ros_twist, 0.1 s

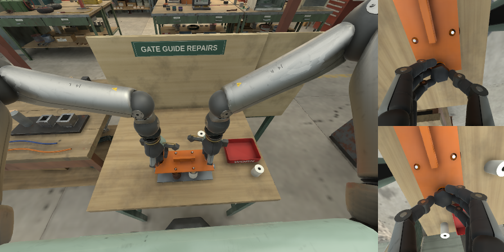R 413 -111 968, 0 0 -100, 98 -17 0, 32, tips 0 -21 144, 23 17 145, 0 28 147, -23 17 145. L 416 110 966, 0 1 -100, -96 27 0, 32, tips 0 23 144, 23 -17 145, 0 -26 147, -23 -16 146. Base. Camera 132 -5 1523, 64 -4 -77, -6 -100 0

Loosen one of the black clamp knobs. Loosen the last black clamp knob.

right_twist: {linear: {x: 0.010, y: -0.012, z: 0.010}, angular: {x: -0.03, y: -0.03, z: 0.03}}
right_gripper: {position: 0.017}
right_thumb: {thumb_x: 0.000, thumb_y: 0.000, thumb_z: 0.000}
right_index: {index_x: 0.000, index_y: 0.000, index_z: 0.000}
right_middle: {middle_x: 0.000, middle_y: 0.000, middle_z: 0.000}
right_ring: {ring_x: 0.000, ring_y: 0.000, ring_z: 0.000}
left_twist: {linear: {x: 0.000, y: 0.000, z: 0.000}, angular: {x: 0.00, y: 0.00, z: 0.00}}
left_gripper: {position: 0.017}
left_thumb: {thumb_x: 0.000, thumb_y: 0.000, thumb_z: 0.000}
left_index: {index_x: 0.000, index_y: 0.000, index_z: 0.000}
left_middle: {middle_x: 0.000, middle_y: 0.000, middle_z: 0.000}
left_ring: {ring_x: 0.000, ring_y: 0.000, ring_z: 0.000}
cmd_vel: {linear: {x: 0.000, y: 0.000}, angular: {z: 0.00}}
